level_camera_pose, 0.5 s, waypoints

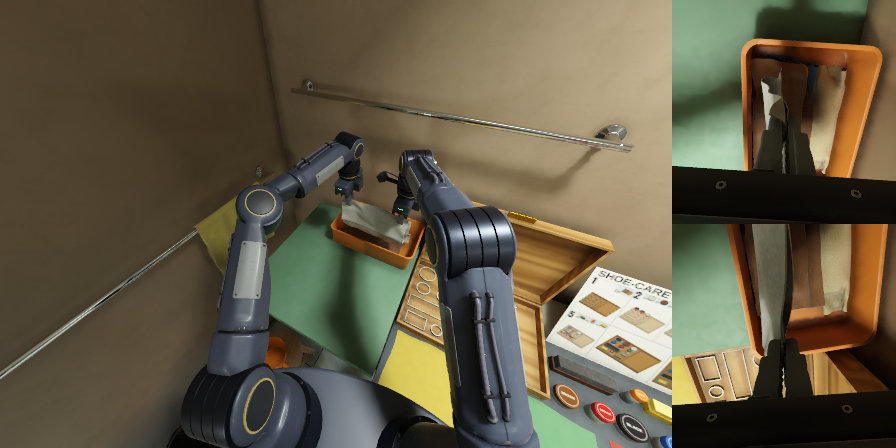R 216 517 533, 6 99 11, 50 -13 86, 3. L 48 517 628, 6 99 12, 50 -13 86, 3. Base. Head 15 45. Camera 735, 0 71 70, 100 0 0
R554629383506599511550487586003 L512629407506599512550487586003 B500500500 E500500

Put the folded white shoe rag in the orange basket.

R555650385507599511550487586000 L513651409507599512550486586000 E501500
